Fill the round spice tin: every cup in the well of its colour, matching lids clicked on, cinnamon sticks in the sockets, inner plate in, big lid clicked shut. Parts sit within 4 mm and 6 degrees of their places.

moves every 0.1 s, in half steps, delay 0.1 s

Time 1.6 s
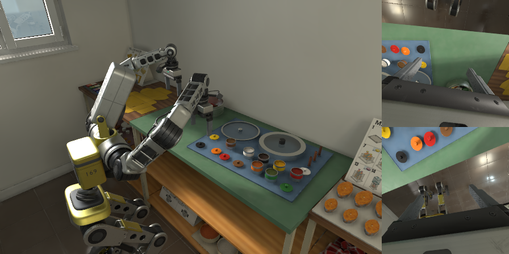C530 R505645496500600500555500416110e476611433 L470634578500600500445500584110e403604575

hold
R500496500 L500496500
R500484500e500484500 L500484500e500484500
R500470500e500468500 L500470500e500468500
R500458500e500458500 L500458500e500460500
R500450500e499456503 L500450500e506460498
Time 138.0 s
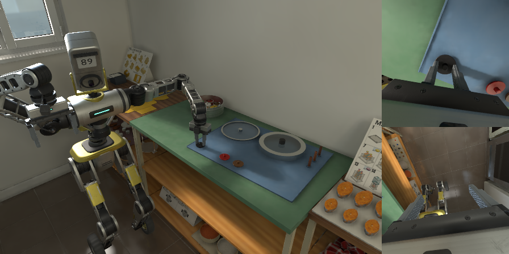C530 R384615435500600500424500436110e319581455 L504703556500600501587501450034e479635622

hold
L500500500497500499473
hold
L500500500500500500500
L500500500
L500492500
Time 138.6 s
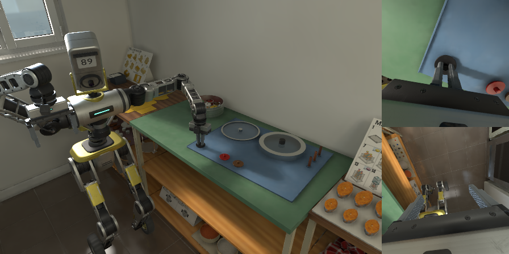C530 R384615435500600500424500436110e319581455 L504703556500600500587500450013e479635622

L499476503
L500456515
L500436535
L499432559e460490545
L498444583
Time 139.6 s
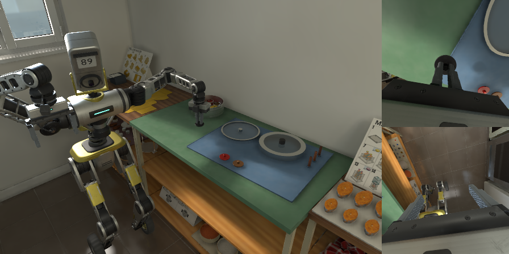C530 R384615434500600500424500436110e319581455 L504684585500600499586500450013e457629640

L497494606e435498525
L497494607e436502523
L497494607
L499494607
L499494605
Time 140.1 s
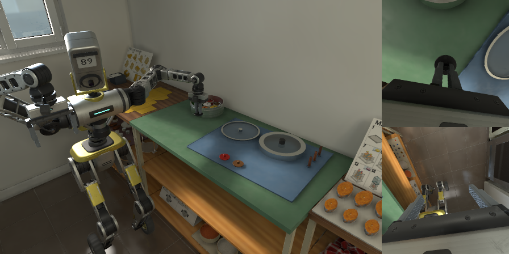C530 R384615435500600500424500436110e319581455 L503682614500600499587500450013e439628648

L497494606e466500506
L497494607e474504505
L497494607e484502503
L497494607e492500501
L498498603e500500500
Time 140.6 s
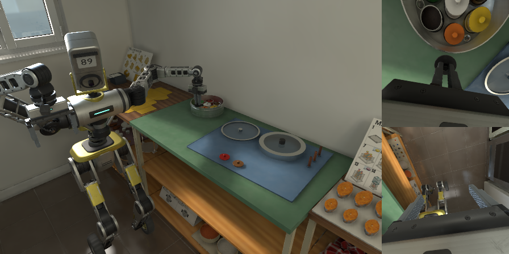C530 R384615435500600500424500436110e319581455 L502680643500600499587500450013e431628649

L499502596e506502500
L498508579e511506500
L500516552
L501518528
L500514511
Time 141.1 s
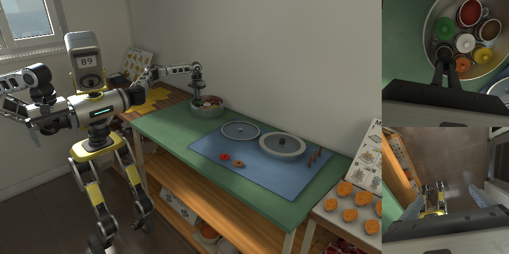C530 R384615435500600500424500436110e319581455 L502682666500600499587500450013e432629649

L501508502
hold
hold
hold
L500514500
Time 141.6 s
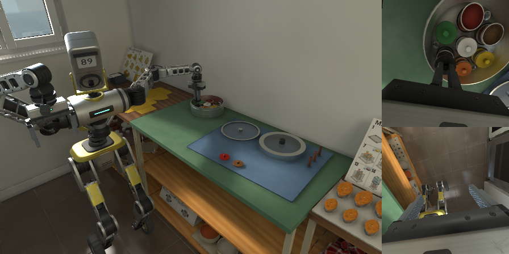C530 R384615434500600500424500436110e319581455 L502684668500600500587500450013e432630649

L501530502
L501540502
L500540500
L500534500
L500526500
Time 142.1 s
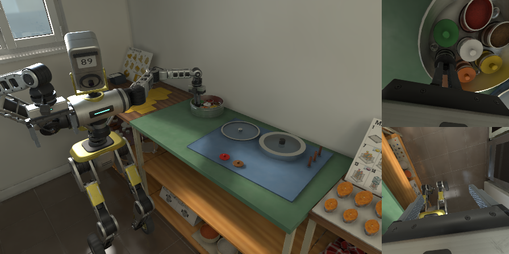C530 R384615435500600500424500436110e319581455 L502692668500600500587500450013e432632649

L500520500
L500520500
hold
hold
hold
L501510502
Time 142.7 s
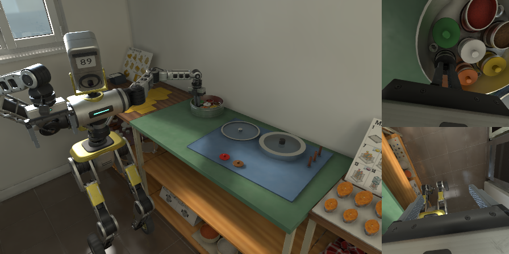C530 R384615434500600500424500436110e318581455 L502694668500600500587500450013e433633649

L501502502501500502512
L500500500
hold
L500496500
L501496502
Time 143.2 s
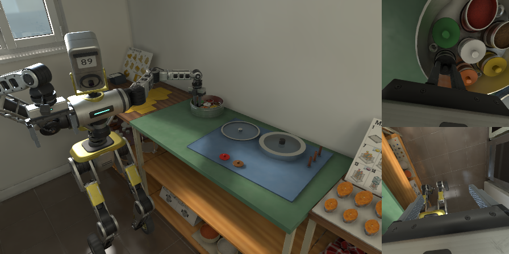C530 R384615435500600500424500436110e319581455 L502694668500600500587501450025e433633649

L500482500e496500500
L500464496
L506442474
L514432446503504497500
L518448419505506496500
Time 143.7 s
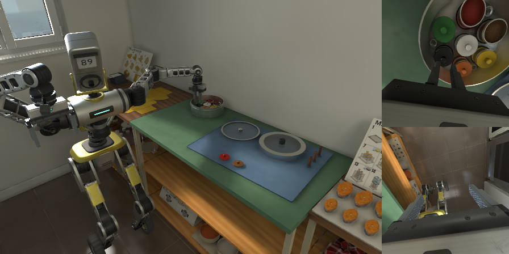C530 R384615435500600500424500436110e319581455 L503685664500600501586500450025e432631649

L521470400506506498500e510492498
L526488391506508498500
L527500389505508496500
L523506390505508496500
L525508390505508496510e545504490
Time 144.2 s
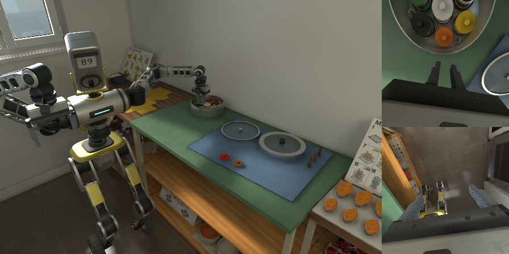C530 R384615435500600500424500436110e319581455 L508679639503600506583501444025e435627648

L526510391505508496500e555508486
L526510391505508496500e561506481
L525510390503508497500e569502473
L525510390505508496500e575506466
L525510390505508496500e575510462
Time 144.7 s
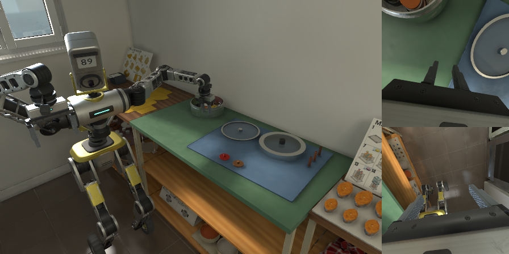C530 R384615435500600500424500436110e319581455 L516682606508599511578500438035e451627643

L525510390505508496500e578518454
L525510390505508496500
L525510390504508494500
L526510391504508494500
L526508391504508494500
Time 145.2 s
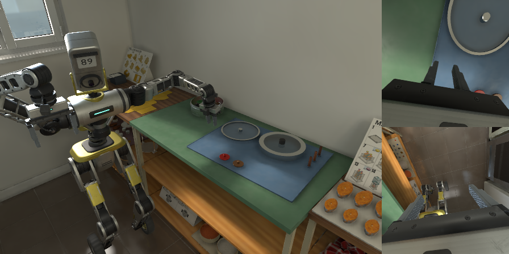C530 R384615435500600500424500436110e319581455 L523684576514598515573500432035e472632629

L525510390505508496500
L525510390505508496500
L525508390504508494500
L525508390504508494500
L525512394504508494500
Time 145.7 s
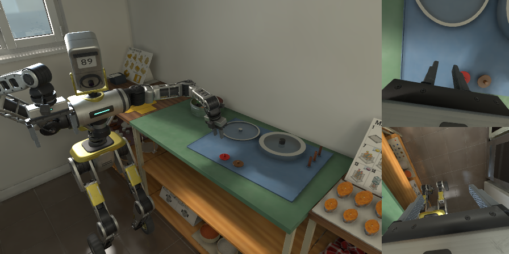C530 R384615435500600500424500436110e319581455 L530687546519596518568500427035e489639605

L522516404504508494500e523508406
L517522428
L511524454501504497500
L507522480501502497500
L503514492
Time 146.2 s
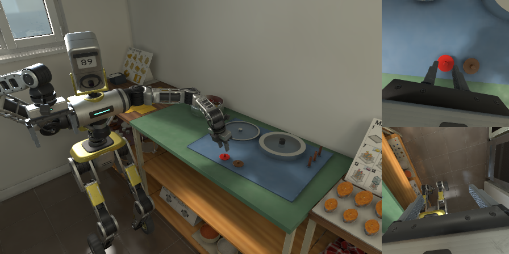C530 R384615434500600500424500436110e319581455 L534692527523595520565501424035e495642583

L500506500
hold
hold
hold
L501510502
L503522503
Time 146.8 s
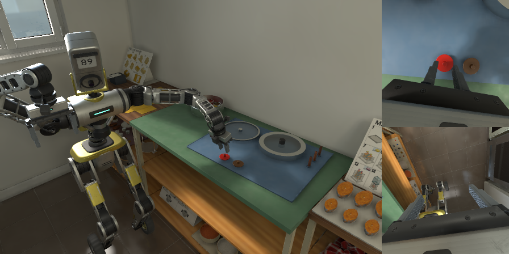C530 R384615435500600500424500436110e319581455 L534693526524595520565500424035e495643582

L503534503
L500536500
L500528500
L500518500
L500508500
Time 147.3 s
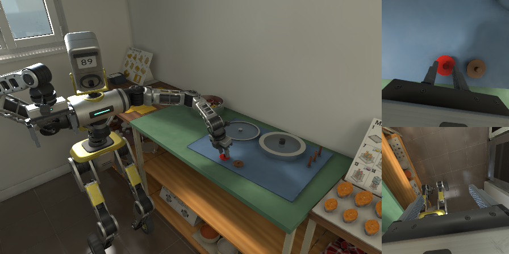C530 R384615434500600500424500436110e319581455 L535701527524595520565500424035e494646582

hold
hold
L500500500500500500473
hold
hold
hold
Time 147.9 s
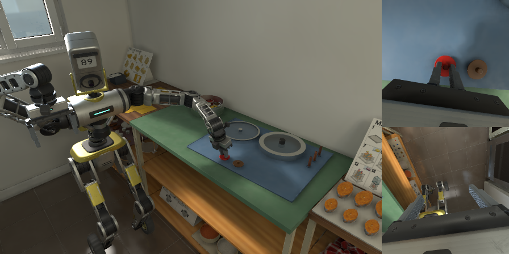C530 R384615435500600500424500436110e319581455 L535702527524595520565500424013e494646582

L500492500
L501476502
L500456515
L497436538
L497432564
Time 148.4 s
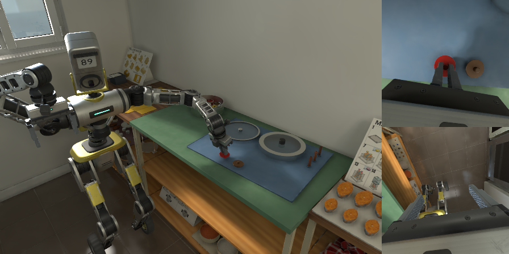C530 R384615434500600500424500436110e319581455 L535697528524595520565500424012e494644584

L494444585
L494464598
L494478604
L493486607
L494492609
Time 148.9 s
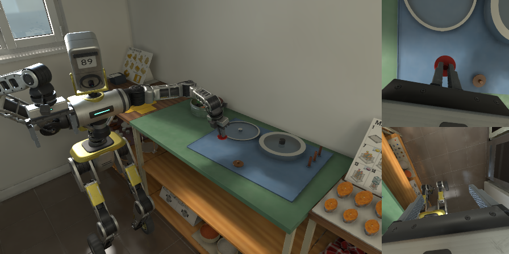C530 R384615435500600500424500436110e319581455 L533684551524595520565500424012e489638605

L494496609
L494496609
L493496607
L493496607
L493496607e437484557
